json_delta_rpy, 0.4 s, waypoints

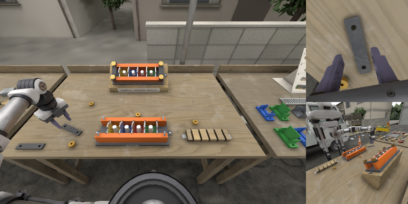R 609 455 67, -1 0 -100, 91 -41 -1, 44. Base. Head 0 45. Camera 251 0 572, 71 0 -71, 0 -100 0

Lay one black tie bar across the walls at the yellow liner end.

{"arm": {"position": {"x": -2.2, "y": -11.8, "z": -55.5}, "rotation": {"roll": -0.1, "pitch": 0.1, "yaw": 0.4}}, "base": {"forward": 0.0, "left": 0.1, "turn_left": 0.0}}
